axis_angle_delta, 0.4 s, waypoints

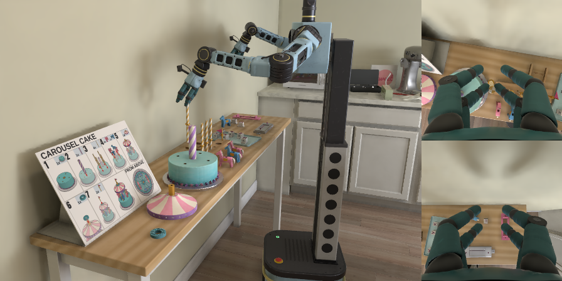R 447 -453 1243, 48 -13 -87, -26 -97 0, 34, tips 19 -25 131, 19 25 131, -19 25 131, -19 -25 131. L 583 370 1157, 49 -6 -87, -10 -99 1, 28, tips 19 22 131, 19 -21 131, -19 -11 130, -19 12 130. Base. Camera 235 1983 1483, 14 -95 -29, -99 -14 0

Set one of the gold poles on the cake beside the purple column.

right position: 0.0 0.0 0.0; gripper: 3.4; thumb: 0.0 0.0 0.0; index: 0.0 0.0 0.0; middle: 0.0 0.0 0.0; ring: 0.0 0.0 0.0
left position: 1.5 13.4 -1.4; rotation: 0.01 0.00 1.00 26.2; gripper: 2.8; thumb: 0.0 0.0 0.0; index: 0.0 0.0 0.0; middle: 0.0 1.5 -0.7; ring: 0.0 -1.4 -0.6
base: 0.0 0.0 0.0
